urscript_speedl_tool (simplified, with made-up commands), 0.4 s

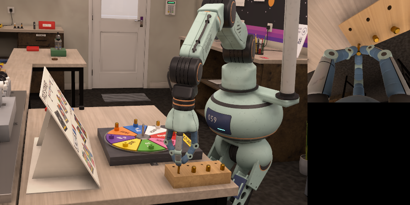R 93 422 986, 0 100 0, 75 0 -66, 7, tips 0 -12 145, 10 5 146, -11 6 146. Base. Camera 500, 1 26 97, 100 -5 0

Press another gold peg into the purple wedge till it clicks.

speedl(in_tool([0.017, -0.136, -0.088, 0.00, -0.01, 0.04]), a=5)
rq_move(255)
set_thumb([0.000, 0.000, 0.000])
set_index([0.000, 0.000, 0.000])
set_middle([0.000, 0.000, 0.000])
set_base([0.000, 0.000, 0.000])
